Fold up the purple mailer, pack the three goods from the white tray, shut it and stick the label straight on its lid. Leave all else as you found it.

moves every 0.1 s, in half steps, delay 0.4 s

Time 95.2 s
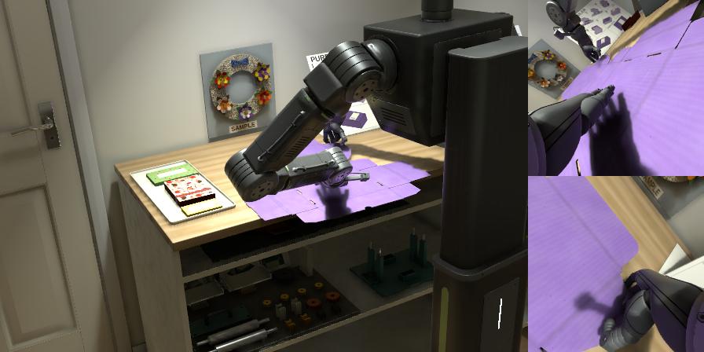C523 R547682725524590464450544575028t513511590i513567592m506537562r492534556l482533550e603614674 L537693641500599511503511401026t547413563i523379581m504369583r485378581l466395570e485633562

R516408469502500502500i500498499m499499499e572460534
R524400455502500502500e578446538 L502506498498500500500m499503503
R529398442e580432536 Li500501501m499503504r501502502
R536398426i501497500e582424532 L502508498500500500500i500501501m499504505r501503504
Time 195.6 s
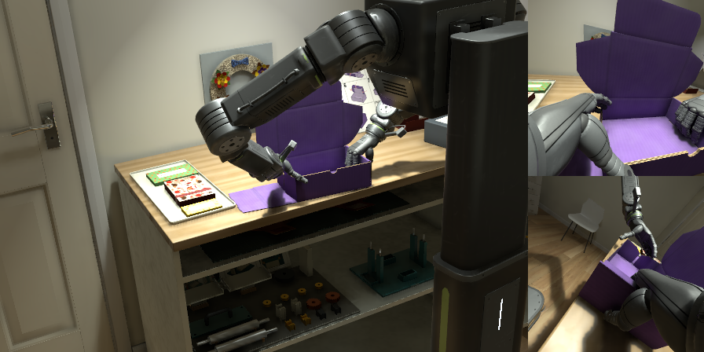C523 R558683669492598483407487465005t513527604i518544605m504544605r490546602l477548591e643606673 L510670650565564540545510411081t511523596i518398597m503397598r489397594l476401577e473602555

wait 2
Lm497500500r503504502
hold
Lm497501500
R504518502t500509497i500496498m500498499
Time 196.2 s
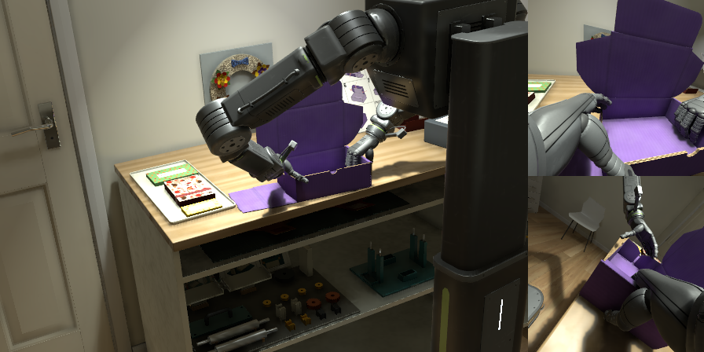C523 R558684669492598484407487465005t513527604i518544605m503544605r490545602l476548591e643606673 L510670650565564540545510411081t512523596i518398597m503397597r489397594l476401577e473602555

R504508502t500502500i500499500m500499500l501500500
R504502502t500499500i500501500m500501500r500501500l500501500 Lr503504502
R504498502t500499500i500502500m500502500r500502500l500502500
R504498502t500498500i500502500m500503500r500503500l500503500
R504498500t500498500i500503500m500503500r500503500l500503500 Lr502504501
R504492498496502500500t500494500i500510500m500510500r500509500l499508500
R504476498502502500500t500489500i500515500m500515500r500511500l500511501e509480512 Lm496499500
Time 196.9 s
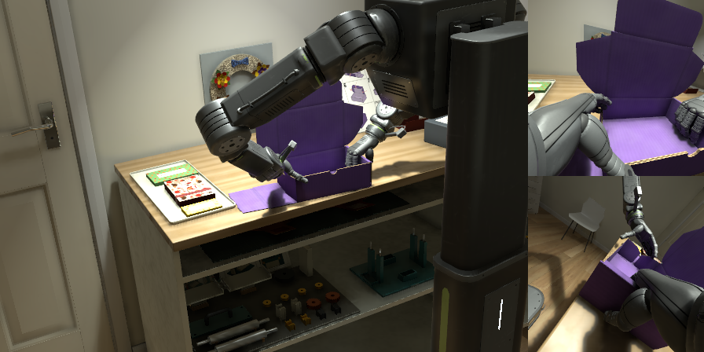C523 R558683669493598483407487465008t513525605i518545605m503545605r490546602l476548591e643606673 L510670650565564540545510411081t512523596i518398597m504398597r490397595l476401577e473602555

R504456498508502502500t500489500i500515500m500514500r500515500l500512501e517464519 Lr502503501
R504432498516502505500t500494500i500510500m500510500l500510500 Lm496498500
R508420500520502507500t500499500l501507499
R514420505519502509500 Lt501500499
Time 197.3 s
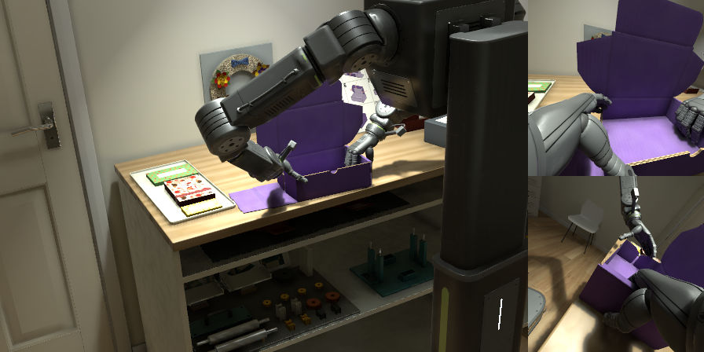C523 R558682669493598481407487466019t513521605i518552605m503552605r490552602l476554591e644605674 L510670650565564540545510411081t512524596i518398597m504398597r490398594l476401577e472602555

R516432507515502509500l501502500 Lm496499499
R512458505
Lr502503502
Lt500501500
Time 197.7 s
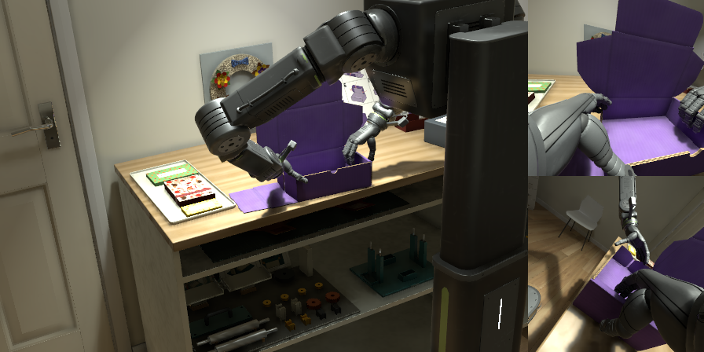C523 R559671670490599491407488466039t513513605i518564605m503565605r490565602l476566592e650596677 L510670650565564540545510411081t512524596i518398597m504398598r490398594l476401577e472602555

hold
hold
Lr502502501
R502500498
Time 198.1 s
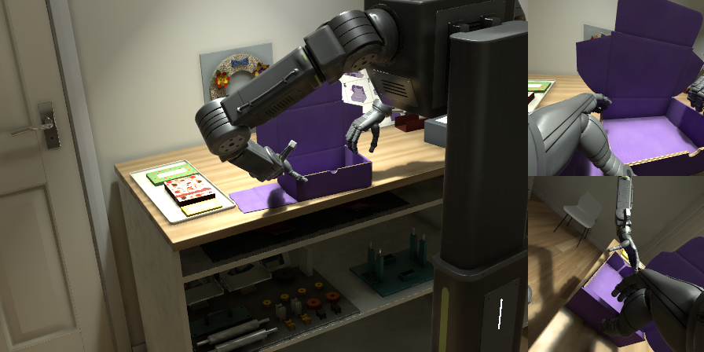C523 R560664671487599496407486466038t513514605i518565605m503565605r490565602l477568592e654593677 L510670650565564540545510411081t512523596i518398597m504398597r490397594l476401577e472602555

R511500509
R519500523500498500500
R519504525
R515508517 Lm496498499
R506514508
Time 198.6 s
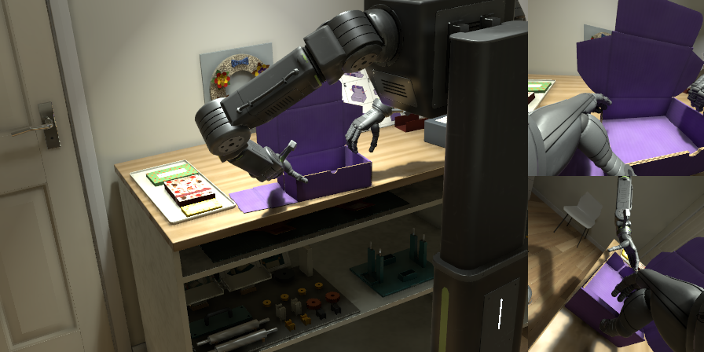C523 R561664671487599495407486466038t513514605i518565605m503565605r490565602l477568592e654593677 L510670650565564540545510411081t512524596i518398597m504398597r490397594l476401577e472602555

R502520502
R500526500
R502528498
R504532498
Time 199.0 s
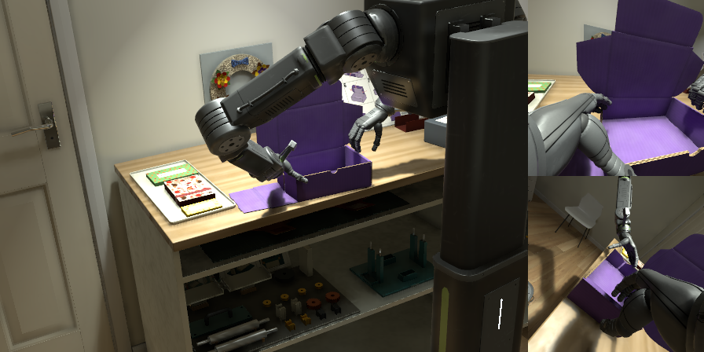C523 R563666675487599495407486465038t513514605i518565605m503565605r490565602l477567592e655593676 L510670650565564540545510411081t512524596i518398597m504397597r490397594l476401577e473602555

R504536500i500501501m500501502
R504534500m500501503 L502492502
Rm500501504 L504478502m496500500
L506462502r502504502
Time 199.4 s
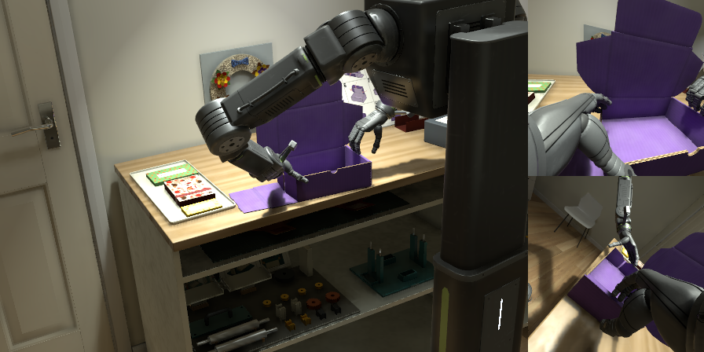C523 R563667675485599495407484465038t513514605i518565604m503565603r490565602l477567592e655595676 L510670650565564540545510411081t512524596i518398597m503396597r489396594l476401577e473602555

Rm500501505 L504450500m500501500
Ri499502502 L502458500m502501500r500499500
Rm500502506 Lr499498499
Rm500502506 Lm502500501r499497499
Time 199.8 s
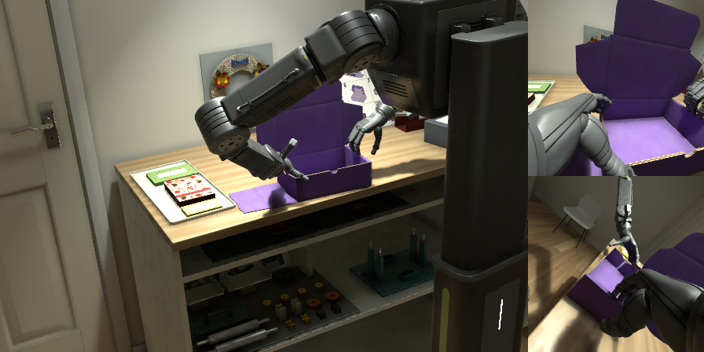C523 R563668675484599495408483465038t513514605i518564605m503564602r490565602l477567592e655595675 L511667650565564540545509411081t512524596i518398597m500396597r490399595l476401577e471600555

Rm500503507 L500498502
Ri500502500 Lm501500500r500499499
hold
R506526500t500497500i500506500m500508506r500504500l500503500 L494498502496506502500t500504497i500496497m500496497r500496497l499497497
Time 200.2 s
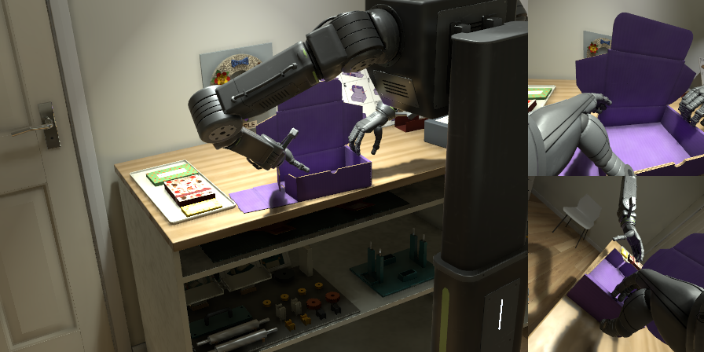C523 R563668675483598495408483465038t513514605i517564606m503564603r490565602l477567592e655595675 L511662649565564540545509411081t512524596i518398597m502397597r490398595l476401577e469595556

R506508500t500491500i500513499m499515505r500509500l501506500e492488508 L484492501491520511500t500507494i500492493m500492493r500492493l498494493
R504492500t500486500i500519498m499522504r500514500l500512498 L470488496483532519500m500493494r500493494
R500480498t500484500i500515499m500526502r500513500l500513496 L453488488475538527500
R490472497500500494500t500489500i500507500m500517498r500510500 L435488479470534534500t500502498
R477472489502502492500m500502497 L416488470464526540500
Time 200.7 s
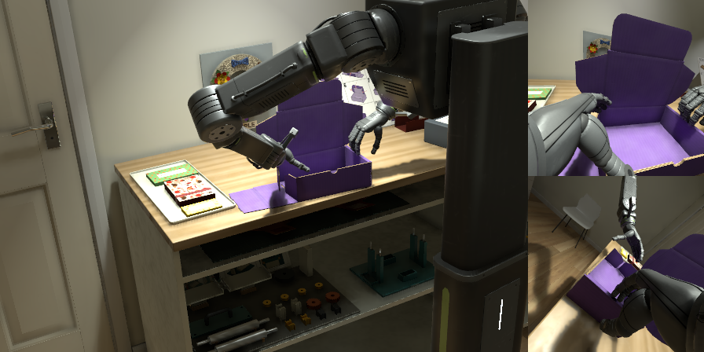C523 R563667675483598496408483465041t513512605i517568606m504565605r490567602l477569592e655595676 L511662649566565538543509410081t512526594i518396595m503395596r490395593l476399575e468594556

R461480482503506490500m500495498 L404490465460522546500
R441486477505508488500 L404492463463528552500e493400548
R428494472503508488500 L410496467465538556500e499446528
R420500468501506486500 L420498470465542556500e501480512
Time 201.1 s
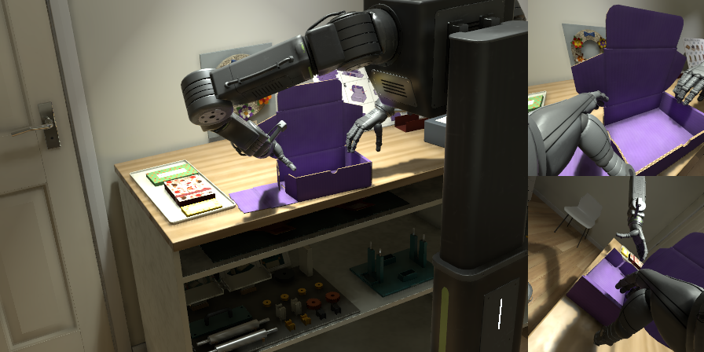C523 R562664675487599495407486465079t513496605i517585605m503589607r490582602l477581589e654592677 L502660647560579515523501403081t512531590i518390590m503389591r490389588l474395570e464579562

R422506464497506486500 L431504484467538550500e503502518
R430516462493504486500e414522505 L446516509466524540500e512522545
R446528465489502489500 L458534538468510532500e522542573
R466544468485498491500 L467560562469496526500e538558604
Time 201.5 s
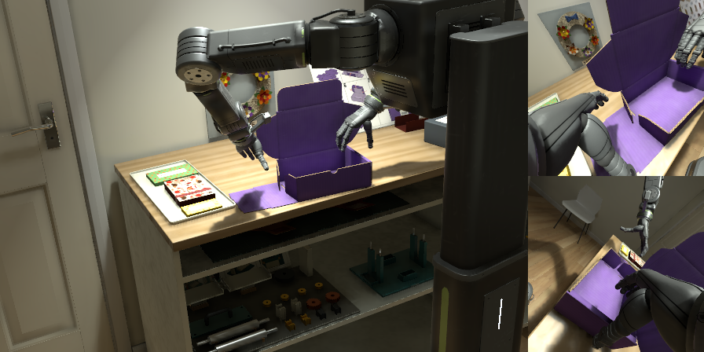C523 R552663671494600497405493469076t513495605i517584605m503584606r490583602l477581589e643592681 L486660640534593488508484402081t512532589i518390590m503389591r490389588l474395570e463566567

R484560467484496493500 L475580565475490519500
R498568466486496497500 L485582555483490513500
R508566466488496497500 L494574534490494509500
R512554463490498499500 L501560512
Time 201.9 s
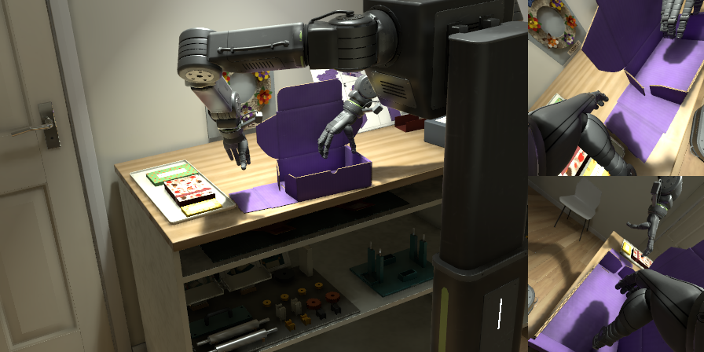C523 R541666665502600493404500471076t513495605i517584605m503584606r490583602l477581589e630595680 L475663642510594466501466406081t512532589i518390590m503389591r490389588l474395570e466571577

R514538463492498498500 L506546494
R514524463494500498500 L509528480
R514516467496498498500 L513512473502498502500
R513508475 L514506469500496500500
